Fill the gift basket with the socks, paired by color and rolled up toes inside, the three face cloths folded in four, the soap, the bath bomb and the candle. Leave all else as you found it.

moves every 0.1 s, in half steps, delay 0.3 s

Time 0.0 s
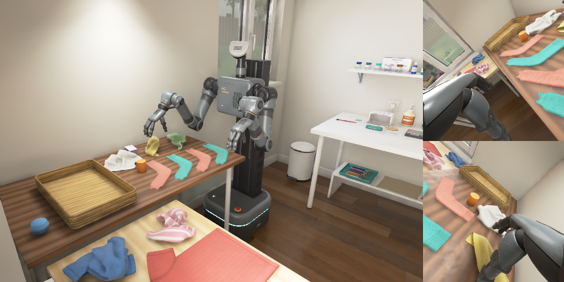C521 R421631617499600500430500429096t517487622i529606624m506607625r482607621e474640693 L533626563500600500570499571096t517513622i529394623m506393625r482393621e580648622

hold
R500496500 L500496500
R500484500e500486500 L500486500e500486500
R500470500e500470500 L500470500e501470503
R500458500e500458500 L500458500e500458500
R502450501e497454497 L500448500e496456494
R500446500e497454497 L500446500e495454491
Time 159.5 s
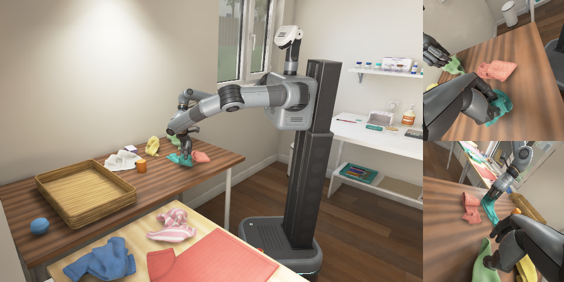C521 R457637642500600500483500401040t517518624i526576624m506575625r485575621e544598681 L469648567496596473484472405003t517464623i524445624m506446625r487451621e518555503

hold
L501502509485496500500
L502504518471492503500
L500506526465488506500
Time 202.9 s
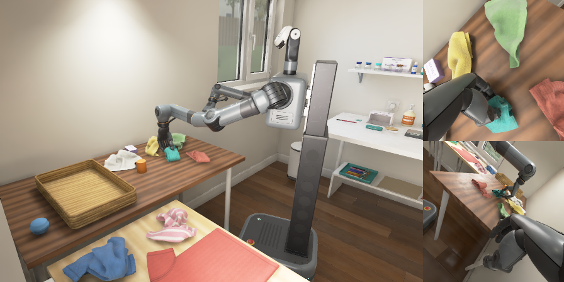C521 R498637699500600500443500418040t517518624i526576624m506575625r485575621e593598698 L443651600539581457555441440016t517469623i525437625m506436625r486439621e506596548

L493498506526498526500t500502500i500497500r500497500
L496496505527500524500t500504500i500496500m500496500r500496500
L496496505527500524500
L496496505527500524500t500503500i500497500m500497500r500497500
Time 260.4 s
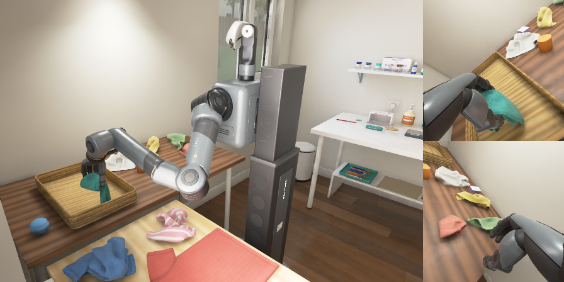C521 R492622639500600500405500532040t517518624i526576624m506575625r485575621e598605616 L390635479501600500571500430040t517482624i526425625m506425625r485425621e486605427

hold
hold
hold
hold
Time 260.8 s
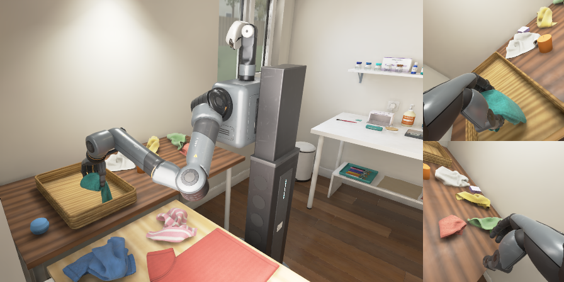C521 R492622639500600500405500532040t517518624i526576624m506575625r485575621e598605616 L390635479501600500571500430040t517482624i526425625m506425625r485425621e486605427

hold
hold
hold
hold
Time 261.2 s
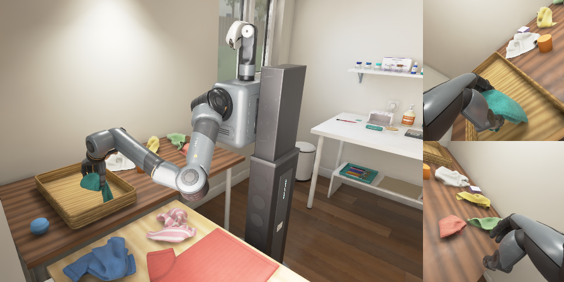C521 R492622639500600500405500532040t517518624i526576624m506575625r485575621e598605616 L390635479500600500571500430040t517482624i526425625m506425625r485425621e486605427

hold
hold
L495510496
L491520490
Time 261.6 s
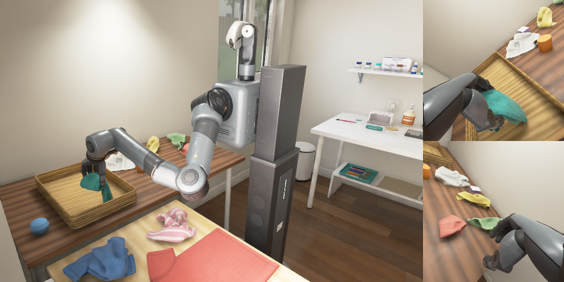C521 R492622639500600500405500532040t517518624i526576624m506575625r485575621e598605616 L390635479500600500571500430040t517482624i526425625m506425625r485425621e486605427

L489524489
L489524489499500502500
L489522489
L491522490
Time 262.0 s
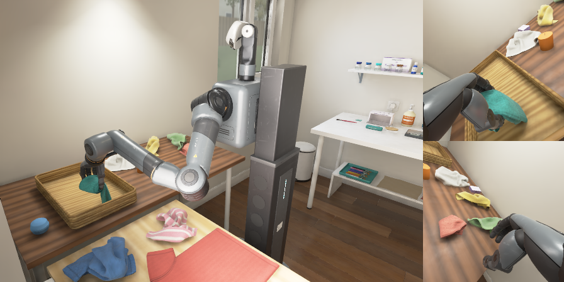C521 R492622639500600500405500532040t517518624i526576624m506575625r485575621e598605616 L389638478501600500571500430040t517482624i526425625m506425625r485425621e486605427

L498522499
L506522507
L511522511
L513520511
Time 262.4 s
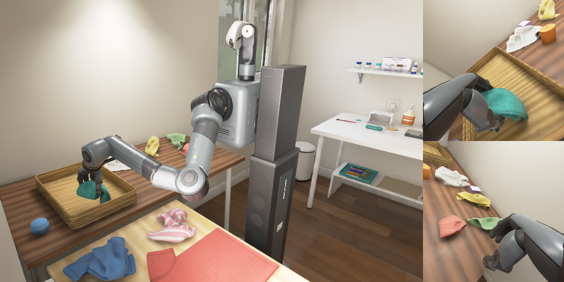C521 R492622639500600500405500532040t517518624i526576624m506575625r485575621e598605616 L387643476500600500571500430040t517482624i526425625m506425625r485425621e486606428

L514518514
L514514514
L514514514
L514514514
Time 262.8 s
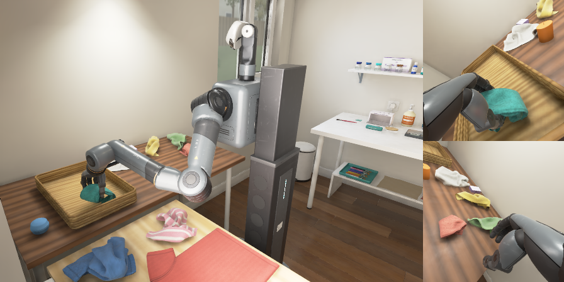C521 R492622639500600500405500532040t517518624i526576624m506575625r485575621e598605616 L389647478500600500571500430040t517482624i526425625m506425625r485425621e487607429

L514512514
L516512515
L518512516
L519514518
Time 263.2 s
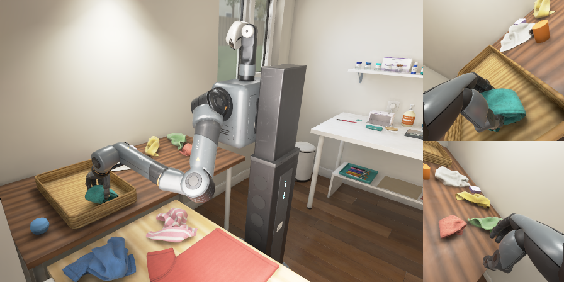C521 R492622639500600500405500532040t517518624i526576624m506575625r485575621e598605616 L393650482500600500571500430040t517482624i526425625m506425625r485425621e490609430

L518514520
L517512517
L513508511
hold
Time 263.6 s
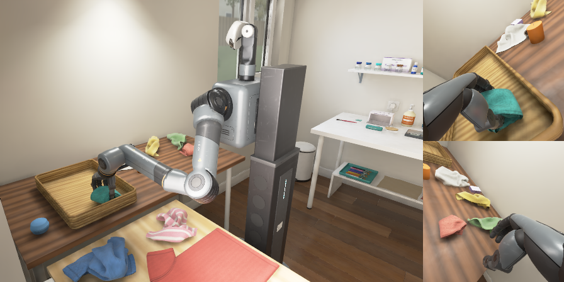C521 R492622639500600500405500532040t517518624i526576624m506575625r485575621e598605616 L396653485500600500571500430040t517482624i526425625m506425625r485425621e493610431

hold
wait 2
L500502500
L503506503
L504508506
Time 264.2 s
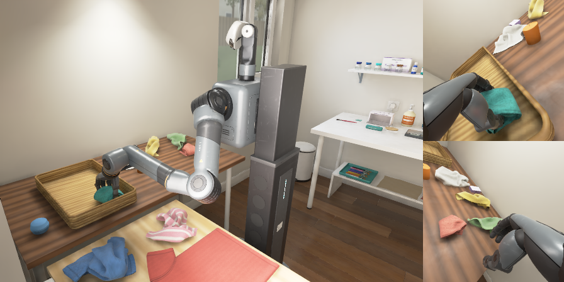C521 R492622639500600500405500532040t517518624i526576624m506575625r485575621e598605616 L398654487500600500571500430040t517482624i526425625m506425625r485425621e494611431

L506508507
L507508505
L505506504
hold
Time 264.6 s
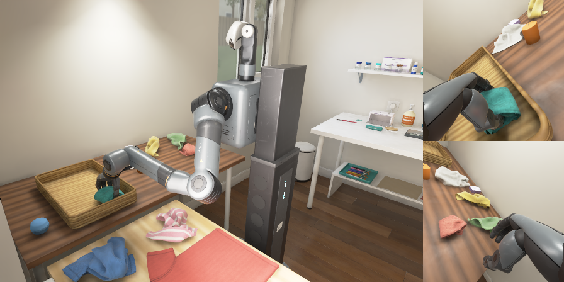C521 R492622639500600500405500532040t517518624i526576624m506575625r485575621e598605616 L399656488500600500571500430040t517482624i526425625m506425625r485425621e495611432

hold
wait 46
L504502501501502498500
L509502506
L510500506
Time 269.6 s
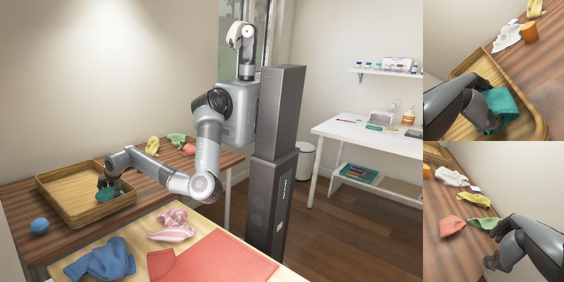C521 R492622639500600500405500532040t517518624i526576624m506575625r485575621e598605616 L399656488500600500571500430040t517482624i526425625m506425625r485425621e495612432

L510500508
L508500507
L508500507
L509502506
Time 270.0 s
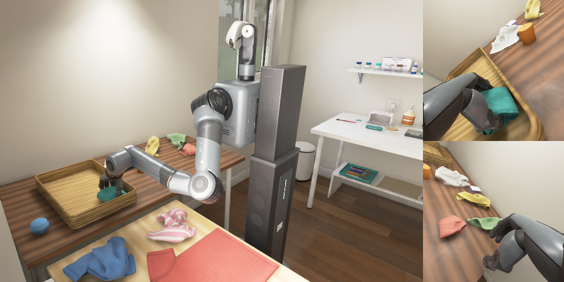C521 R492622639500600500405500532040t517518624i526576624m506575625r485575621e598605616 L401657490501600500571500429040t517482624i526425625m506425625r485425621e496612432

L509502506
L507500505
hold
hold
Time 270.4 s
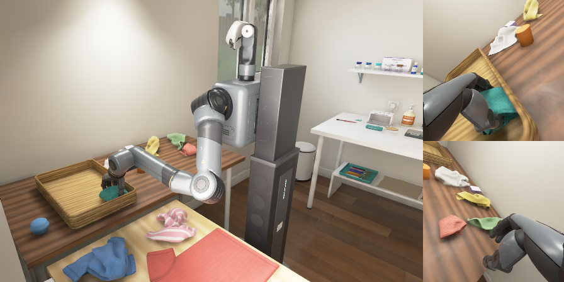C521 R492622639500600500405500532040t517518624i526576624m506575625r485575621e598605616 L403657491500600500570500429040t517482624i526425625m506425625r485425621e497612432

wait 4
Lt500502500i500497500m500497500r500497500
Lt500503500
Lt500506500i500495500m500495500r500495500
Lt500503500i500498500m500498500r500498500
Lt500505500i500495500m500495500r500495500
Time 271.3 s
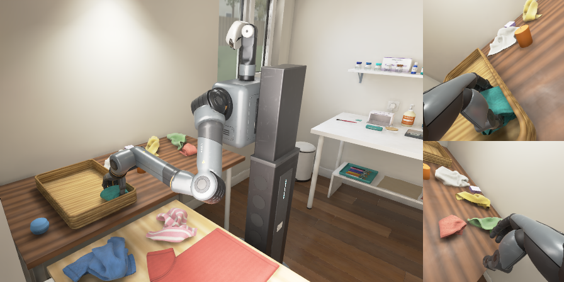C521 R492622639500600500405500532040t517518624i526576624m506575625r485575621e598605616 L404657491500600500570500429042t517482624i526424625m506424625r485424621e498612432

hold
hold
hold
hold
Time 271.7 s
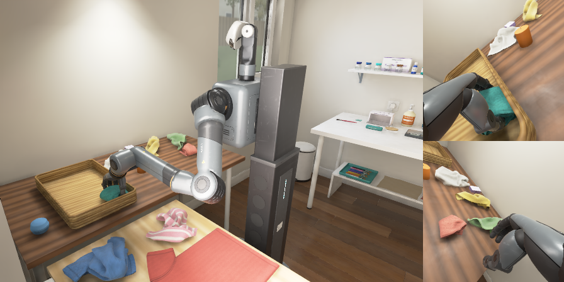C521 R492622639500600500405500532040t517518624i526576624m506575625r485575621e598605616 L404657491500600500570500429052t517487624i527419625m506419625r484419621e498612432

Lt500502500i500498500m500498500r500498500
Lt500503500i500497500m500497500r500497500
Lt500502500i500498500m500498500r500498500
Lt500504500i500496500m500496500r500496500
L500498500500498500500t500503500i500498500m500498500r500498500
Lt500506500i501495500m500495500r500495500
Lt500503500i500498500m500498500r500498500
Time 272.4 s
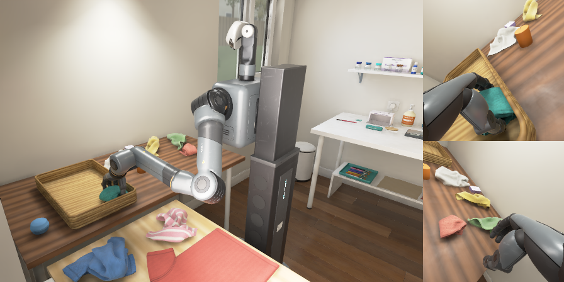C521 R492622639500600500405500532040t517518624i526576624m506575625r485575621e598605616 L404657491500600500570500429061t517492624i527414625m506414625r484414621e498612432

Lt500506500i501494500m500494500r499494500
Lt500503500i500497500m500497500r500497500
Lt500506500i501494500m500494500r499494500
hold
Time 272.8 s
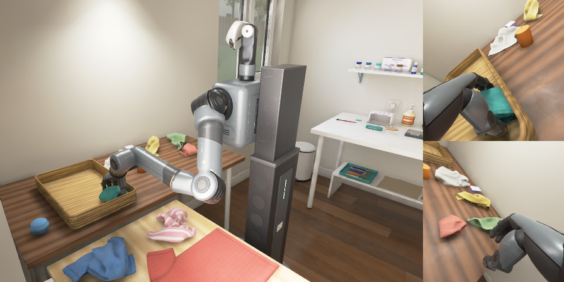C521 R492622639500600500405500532040t517518624i526576624m506575625r485575621e598605616 L404657491501600500571500430069t517496624i527411625m506410625r484411621e498612432

hold
Lt500503500i500497500m500497500r500497500
Lt500503500i500497500m500497500r500497500
hold
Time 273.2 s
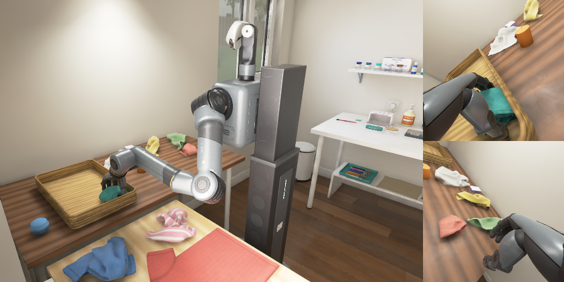C521 R492622639500600500405500532040t517518624i526576624m506575625r485575621e598605616 L404657491500600500571500430082t516503624i528404625m506404625r483404621e498612433

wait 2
L499486502499500502500i500499500m500499500r500499500
L497474501t501501500m500498500r500498500
L498470499
L498470499t500502500i500499500m500498500
L498468499t500501500r500499500
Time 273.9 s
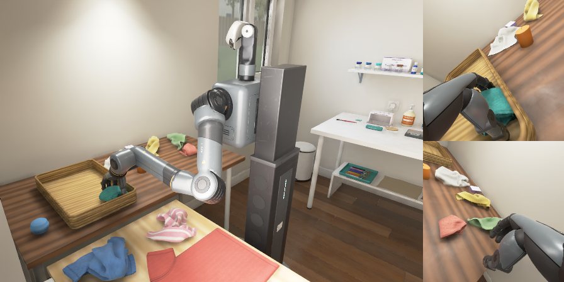C521 R492622639500600500405500532040t517518624i526576624m506575625r485575621e598605616 L403656492500600500571500430088t516506624i528401625m506401625r483401621e498612432

L496466499
L497460501
L496452505
L495446502
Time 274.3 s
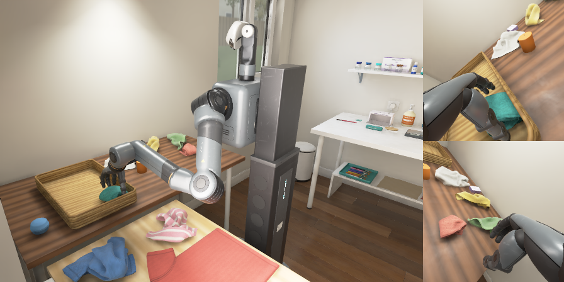C521 R492622639500600500405500532040t517518624i526576624m506575625r485575621e598605616 L403649492500600500571500430092t517508623i529399625m506399625r483400621e496611431

L494446504
L494448504
L497450503
L499468502
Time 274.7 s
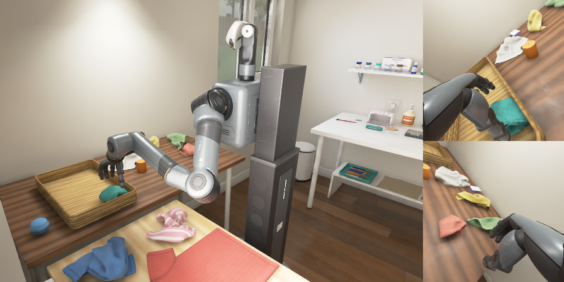C521 R492622639500600500405500532040t517518624i526576624m506575625r485575621e598605616 L402639492500600500571500430092t517508623i529399625m506399625r483399621e493609430

hold
hold
hold
hold
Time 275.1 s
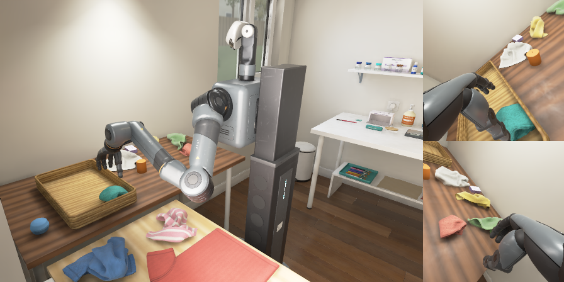C521 R492622639500600500405500532040t517518624i526576624m506575625r485575621e598605616 L401629493500600500571500430092t517508623i529399625m506399625r483399621e489607429

L515492534500514500500
L529484567500528500500
L535480580498534499500
L536480583500532500500
L537480581500532500500e451502515
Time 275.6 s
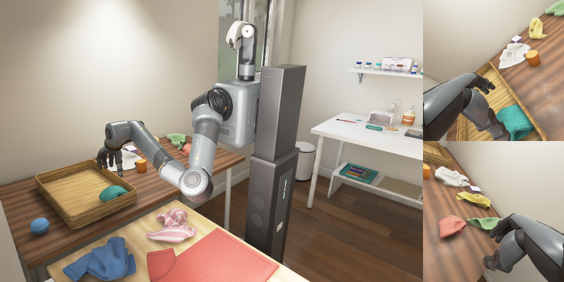C521 R492622638500600500405500532040t517518624i526576624m506575625r485575621e598605616 L403628497500600500566500425092t517508623i529399625m506399625r483399621e486607429

L538480579500532500500
L536480579500532500500
L537482581501534498500
L539492580501532498500
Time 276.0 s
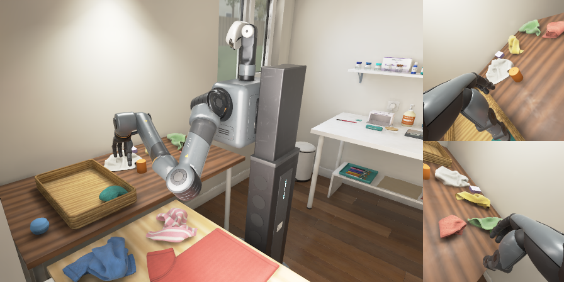C521 R492622639500600500405500532040t517518624i526576624m506575625r485575621e598605616 L410624513500600499548500412092t517508623i529399625m506399625r483399621e478607431

L541500576503532499500
L543504575502532501500
L543506575500532500500
L543506575500532500500e452506550
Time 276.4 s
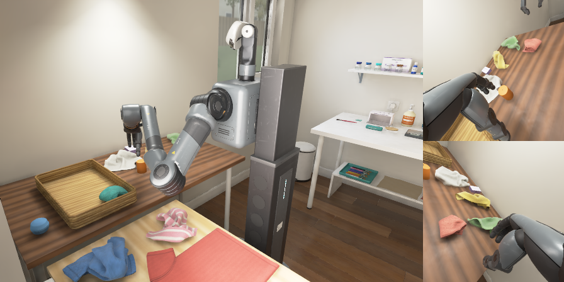C521 R492622639500600500405500532040t517518624i526576624m506575625r485575621e598605616 L419621532500600499523499403092t517508623i529399625m506399625r483399621e462605437

L541506576503532499500
L543506577503532499500
L543504575501532498500
L543504575500532500500
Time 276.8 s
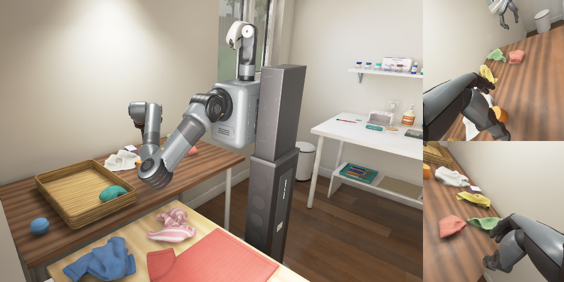C521 R492622639500600500405500532040t517518624i526576624m506575625r485575621e598605616 L428622547499600499502499400092t517508623i529399625m506399625r483399621e453605445

L543506577502532501500
L543506575503532499500
L543506575501532498500e481510581
L546516574500530500500
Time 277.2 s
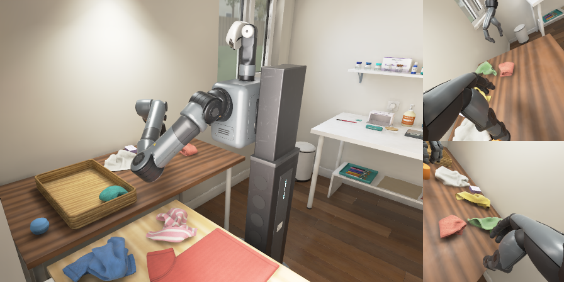C521 R492622639500600500405500532040t517518624i526576624m506575625r485575621e598605616 L438624565499600499474499403092t517508623i529399625m506399625r483399621e442606463

L549526571502526501500
L551530572503526499500
L552530570503526499500
L550530569502526501500
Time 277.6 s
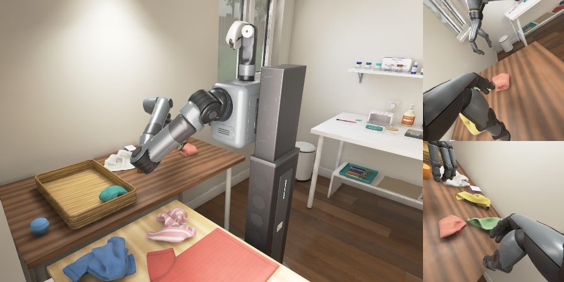C521 R492622639500600500405500532040t517518624i526576624m506575625r485575621e598605616 L447626580500600499455499411092t517508623i529399625m506399625r483399621e439608477

L549532571502526501500
L549530571500526500500
L547528566500524500500
L531518540503514499500
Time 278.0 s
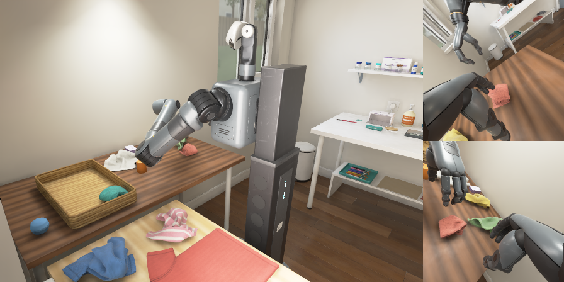C521 R492622639500600500405500532040t517518624i526576624m506575625r485575621e598605616 L458633595500600499438499422092t517508623i529399625m506399625r483399621e439608493

L512506513503504499500
hold
hold
L499520504500500500500t500499500
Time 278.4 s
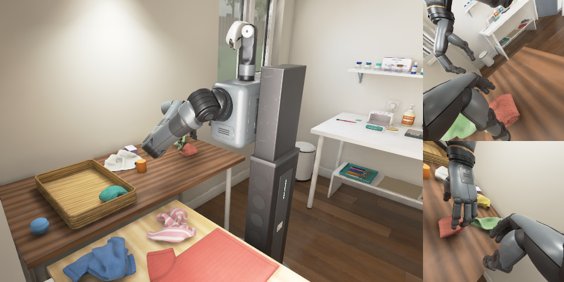C521 R492622639500600500405500532040t517518624i526576624m506575625r485575621e598605616 L467639608500600499426500433092t517508623i529399625m506399625r483399621e442607508

L501540509500502500500r500501500
L505550510t500495501i500502500m500501500
L505548510502502501500t500499500i500501500
L502538505
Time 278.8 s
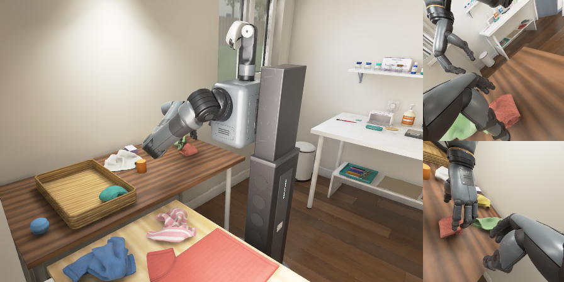C521 R492622639500600500405500532040t517518624i526576624m506575625r485575621e598605616 L467640608500600500426500433092t517507624i529399625m506399625r483399621e442608508

L501528503r500501500
L500526500m500501500
L500524500m500499500
L500522500i500501500m500501500
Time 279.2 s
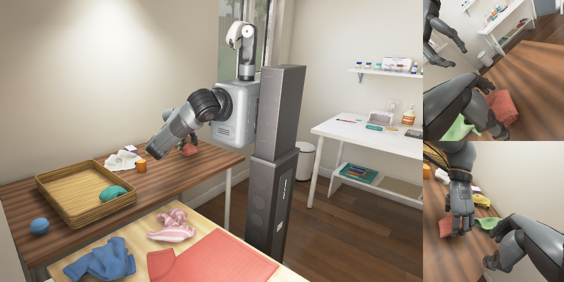C521 R492622639500600500405500532040t517518624i526576624m506575625r485575621e598605616 L468650610500600500425500434088t517505624i528401625m506400625r483400621e445609509

L500522500
L500514500
hold
hold
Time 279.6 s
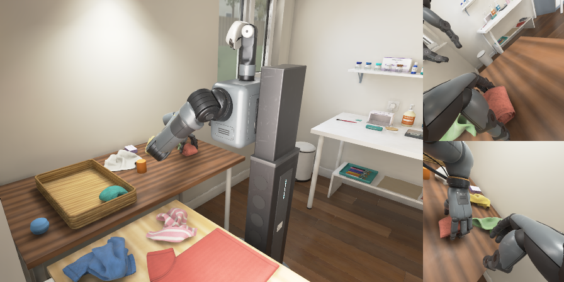C521 R492622639500600500405500532040t517518624i526576624m506575625r485575621e598605616 L468655610500600500425500434089t517505624i528401625m506400625r483401621e446611508

Lt500497500i500502500m500503500r500503500
Lt500497501i500501500m500501500r501506500
Lt500495501i500502500m500501500
Lt499500500i500499500r500502500
Lt500497500i500502500m500501500r500502500
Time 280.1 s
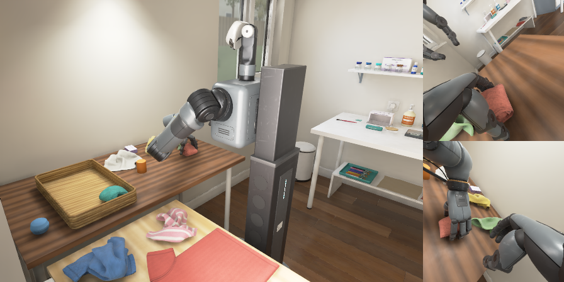C521 R492622639500600500405500532040t517518624i526576624m506575625r485575621e598605616 L468657611500600500425500434085t517504624i528403625m506402625r483402621e446611508

Lt500497500m500502500
hold
Lt500502500i500499500m500501500r500499500
Lt500502499i500501500m500502500r500499500
Lt500501500i500501500m500501500r500502500
Lt500497500i500502500m500501500
Lt500501500i500499500r500501500
Lt500498500i500501500m500501500r500502500
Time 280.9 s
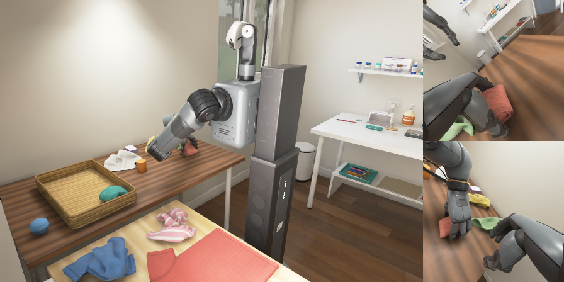C521 R492622639500600500405500532040t517518624i526576624m506575625r485575621e598605616 L468657611500600500425500434079t517501624i528406625m506405625r483408621e446611508

Lt500501499m500502500r500498500
Lt500499500i500501500m500501500r500501500
Lt500497500i500502500m500502500r500502500
Lt500498500i500503500m500503500r500501500
Lt500498500i500501500m500501500r500502500
Lt500501500m500502500r500499500
Lt500499500i500501500m500501500r500503500
Lt500497500i500502500r500503500
Li500503500m500503500r500502500
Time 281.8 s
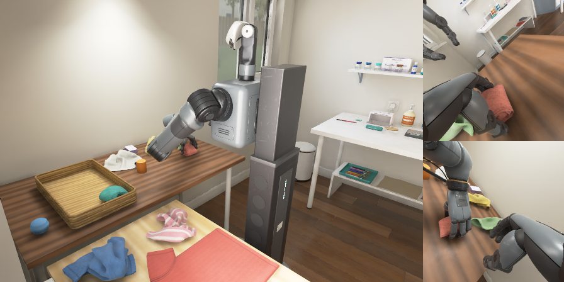C521 R492622639500600500405500532040t517518624i526576624m506575625r485575621e598605616 L468657611500600500425500434073t517498624i528408625m506409625r484410621e446611508

Lt500501500i500499500m500501500r500502500
Lt500497500i500502500m500502500r500503500
Lt500502500i500499500m500500499r500499500
Lt500497500i500501500m500501500r500501500
Lt500500499m500501500r500498500
Lt500499500r500502500
Lt500496500i500502500m500502500r500503500
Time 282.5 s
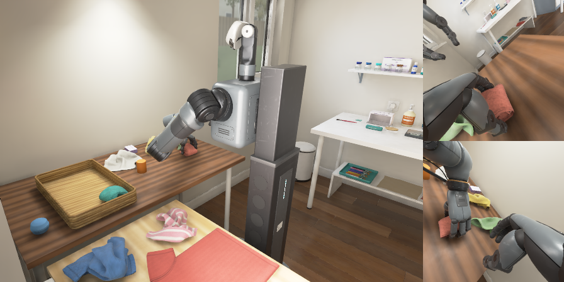C521 R492622639500600500405500532040t517518624i526576624m506575625r485575621e598605616 L468657611500600500425500434067t517494624i527410625m506411624r484413621e446611508

Lt500499500i500499500m500501500r500499500
Lt500498500i500501500m500503500r500499500
Li500499500m500501500r500501500
Lt500496500i500502500m500501500r500503500
Lt500499500i500501500m500501500r500501500
Li500503500r500499500
Lt500499500i500499500r500502500
Lt500495500i500501500m500501500
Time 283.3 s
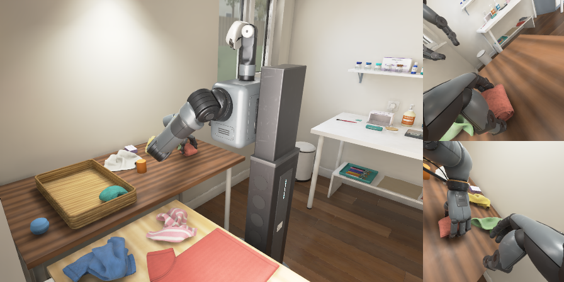C521 R492622639500600500405500532040t517518624i526576624m506575625r485575621e598605616 L468657611500600500425500434061t517491624i527413625m506414625r484415621e446611508

Li500501500
Lt500496500i500502500m500502500r500502500
Lt500497500i500503500m500503500r500502500
Lt500497500r500503500
Lt500497500i500503500m500503500
Lt500497500m500503500r500503500
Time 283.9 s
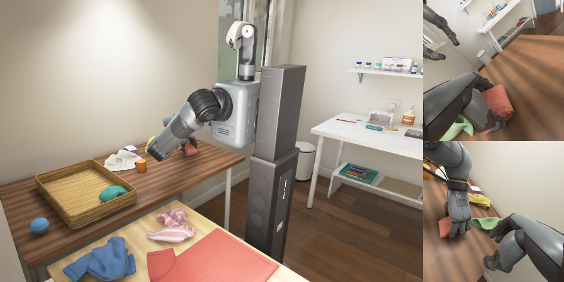C521 R492622639500600500405500532040t517518624i526576624m506575625r485575621e598605616 L468657611500600500425500434054t517486624i527414625m506416625r484418621e446611508

Lt500497500i500503500
Lt500497500i500503500m500503500r500503500
Lt500497500i500503500r500503500
Lt500496499i500503499m500503499r500503500
Li500503499m500503499r500503500
Lt500497499i500503500m500503500r500503500
Lt500499500i500501500
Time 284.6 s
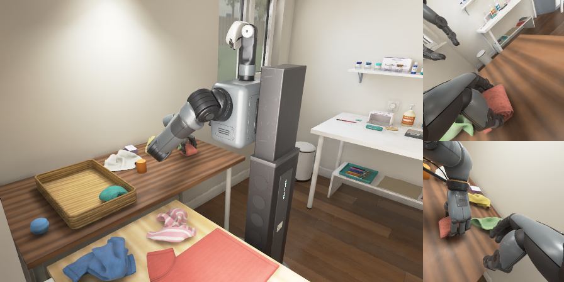C521 R492622639500600500405500532040t517518624i526576624m506575625r485575621e598605616 L468657611500600500425500434041t517479623i527420625m506422624r485424621e446611508

L500498500t499501500r500502500
L500490500m500501500r500502500
L500482500
L502478501
L502478501
L500478500
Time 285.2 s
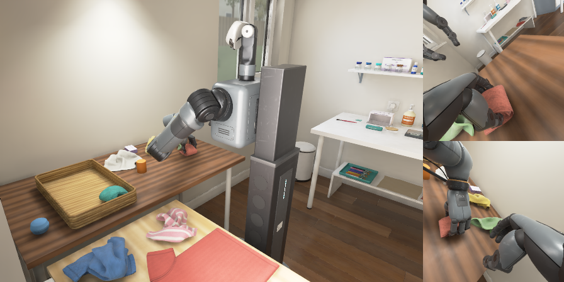C521 R492622639500600500405500532040t517518624i526576624m506575625r485575621e598605616 L468656611500600500425500434039t517479623i526422624m506424624r485428621e446611508

L500478500t500501500
L500478500498500499500
L500482500
hold
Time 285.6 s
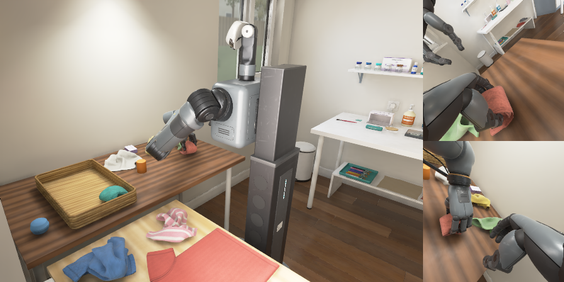C521 R492622639500600500405500532040t517518624i526576624m506575625r485575621e598605616 L468651611500600500425500434039t517479623i526422624m506425624r485428621e445610509

L501498498
hold
hold
hold
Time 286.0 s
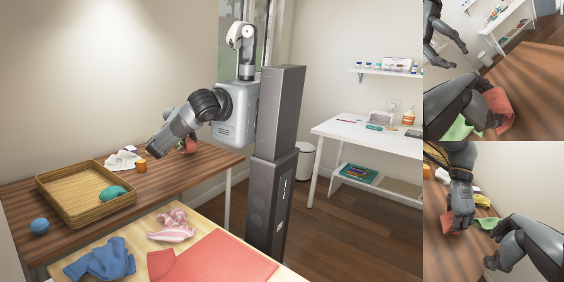C521 R492622639500600500405500532040t517518624i526576624m506575625r485575621e598605616 L468648611500600500425500434040t517480623i526422624m506425624r485428621e444609509

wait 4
L497462490500494500500t501496500i500501500m500501500
L492426482502488501500i500502500
L488412476502486501500t500496500
L486418471500486500500t500497500i500502500m500502500r500501500
L474442457500484500500t500497500i500502500
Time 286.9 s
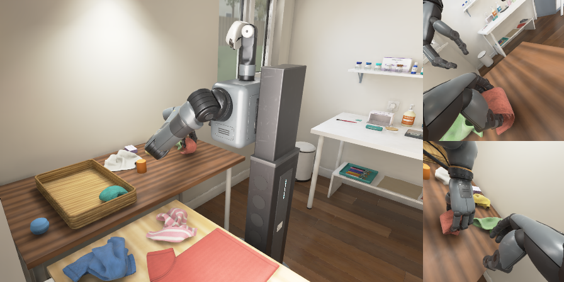C521 R492622639500600500405500532040t517518624i526576624m506575625r485575621e598605616 L468645610500600499426500433039t517479623i526422624m506425624r485428621e444609508

L461466442498480499500m500502500r500502500e491508441
L453478430499478497500t500499500r500502500
L453480428500480500500m500501500r500502500
L455482429500480500500t500501500m500501500
